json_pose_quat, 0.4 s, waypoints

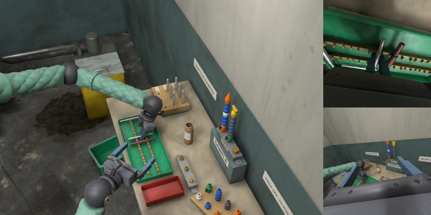R 768 -46 422, 57 82 -7, 82 -57 2, 110. L 746 374 24, -30 -13 -94, 28 -96 4, 12. Base. Camera 861 -854 1459, -1 71 -71, 100 -1 -2
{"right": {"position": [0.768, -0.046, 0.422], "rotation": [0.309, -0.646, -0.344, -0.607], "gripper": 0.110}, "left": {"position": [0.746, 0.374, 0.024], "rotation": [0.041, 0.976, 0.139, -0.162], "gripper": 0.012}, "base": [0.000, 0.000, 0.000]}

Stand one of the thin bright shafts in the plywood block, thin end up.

{"right": {"position": [0.768, -0.045, 0.422], "rotation": [0.309, -0.647, -0.344, -0.606]}, "left": {"position": [0.745, 0.376, 0.037], "rotation": [0.039, 0.977, 0.140, -0.159], "gripper": 0.000}}
